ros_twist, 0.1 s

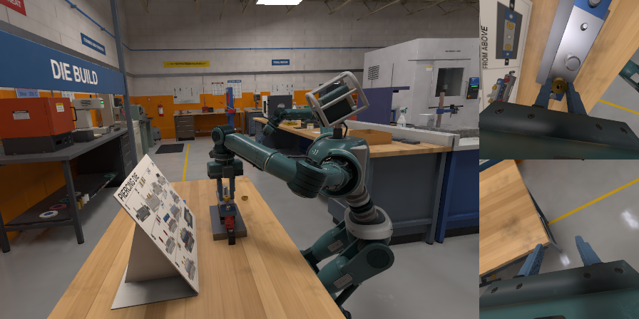R 441 -296 186, 63 11 -77, 18 -98 1, 62. L 407 408 123, 0 0 -100, -84 -55 0, 28. Base. Camera 131 1196 445, 27 -94 -23, -96 -27 -4

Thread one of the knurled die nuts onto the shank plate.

right_twist: {linear: {x: 0.000, y: 0.000, z: 0.000}, angular: {x: 0.00, y: 0.00, z: 0.00}}
right_gripper: {position: 0.062}
left_twist: {linear: {x: 0.004, y: 0.003, z: -0.001}, angular: {x: 0.01, y: 0.00, z: -2.01}}
left_gripper: {position: 0.000}
cmd_vel: {linear: {x: 0.000, y: 0.000}, angular: {z: 0.00}}
